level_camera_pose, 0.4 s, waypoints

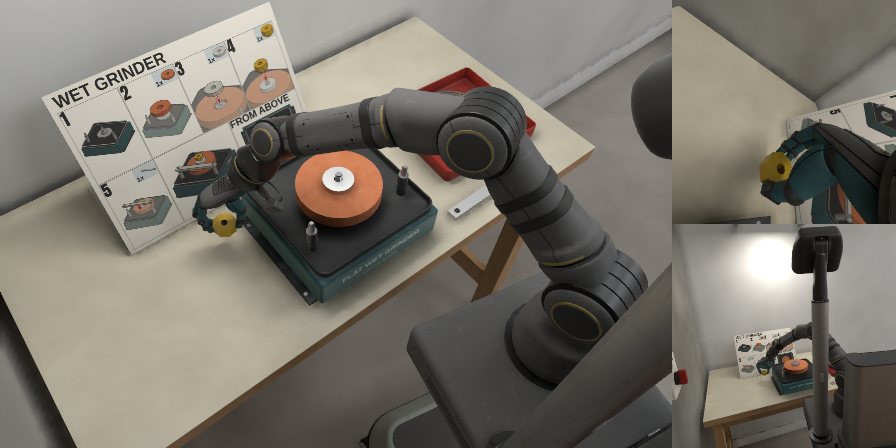R -181 815 581, 1 100 0, -100 1 -8, 34, tips 13 16 105, 20 63 105, 5 62 105. Base. Camera 881, 1 81 58, 100 -2 0
R455704395501600500400501492034t500500500i500500500m500500500 B500500500

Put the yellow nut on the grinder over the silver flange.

R463690397508600502404508472019t500511498i500494499m500495499
